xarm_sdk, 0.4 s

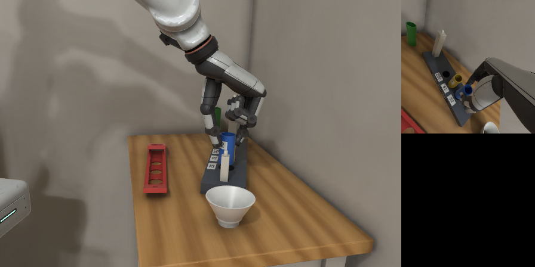R 576 307 96, 0 0 -100, 87 49 0, 15, tips 21 41 176, 22 90 177, 9 64 89, -15 60 80, -31 59 73. Camera 597 -385 313, -11 95 -29, 99 13 4
arm.set_servo_cartesian([576.1, 306.6, 96.0, -179.8, -0.2, 119.4])
arm.set_gripper_position(95)
arm.move_thumb(21.4, 40.6, 176.0)
arm.move_index(21.8, 89.9, 177.5)
arm.move_middle(9.3, 64.4, 89.0)
arm.move_ring(-14.6, 60.1, 80.0)
arm.move_little(-31.1, 59.1, 72.6)

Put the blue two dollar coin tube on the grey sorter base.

arm.set_servo_cartesian([576.7, 306.4, 91.0, -180.3, -0.1, 119.4])
arm.set_gripper_position(3)
arm.move_thumb(23.1, 54.7, 172.4)
arm.move_index(23.6, 77.1, 173.7)
arm.move_middle(9.3, 64.6, 89.1)
arm.move_ring(-14.8, 60.0, 80.2)
arm.move_little(-30.4, 58.7, 72.4)
